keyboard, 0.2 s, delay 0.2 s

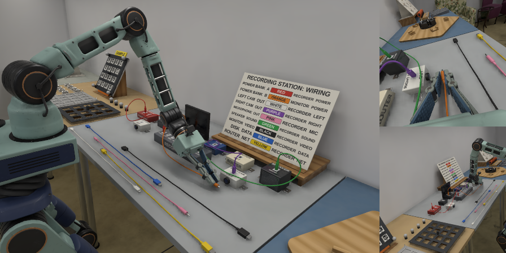R 92 500 780, 55 56 -62, -75 0 -66, 10. Base. Camera 533, 1 37 93, 100 -3 0

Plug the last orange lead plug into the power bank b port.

> a15 r34 w32 i3 j3 x10
